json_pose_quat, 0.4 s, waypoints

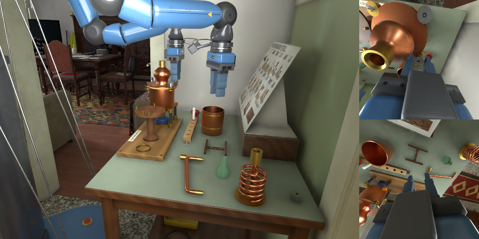R 640 -68 995, 0 -1 -100, 25 -97 1, 30. L 516 193 990, 0 0 -100, 31 95 0, 29. Base. Camera 473 -802 1176, 6 93 -35, 100 -6 2
{"right": {"position": [0.640, -0.068, 0.995], "rotation": [0.003, 0.992, 0.128, -0.002], "gripper": 0.030}, "left": {"position": [0.516, 0.193, 0.990], "rotation": [0.000, -0.156, -0.988, 0.000], "gripper": 0.029}, "base": [0.000, 0.000, 0.000]}

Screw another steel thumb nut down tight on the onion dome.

{"right": {"position": [0.641, -0.068, 0.995]}, "left": {"position": [0.517, 0.193, 0.991], "rotation": [0.000, -0.157, -0.988, 0.000], "gripper": 0.000}}
